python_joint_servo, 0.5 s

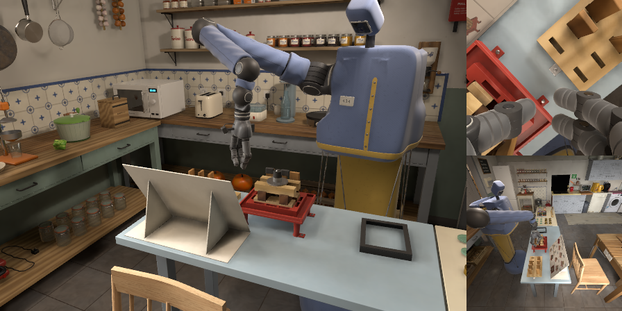R joints 129 49 -130 127 -71 13 -74, 609 -309 1045, 1 -3 -100, -56 -83 2, 17, tips 0 -20 176, 15 19 178, -15 19 178. Torso joints 710. Base. Camera 1665 417 1520, -76 -55 -33, -58 81 -3
arm.servo_j([2.255, 0.854, -2.262, 2.221, -1.232, 0.232, -1.291])
arm.gripper.move(0.017)
arm.move_thumb(0.000, -0.020, 0.176)
arm.move_index(0.015, 0.019, 0.178)
arm.move_middle(-0.015, 0.019, 0.178)
torso.move(0.710)
base.move(0.000, 0.000, 0.000)

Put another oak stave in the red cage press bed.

arm.servo_j([2.263, 0.896, -2.365, 2.102, -1.235, 0.187, -2.075])
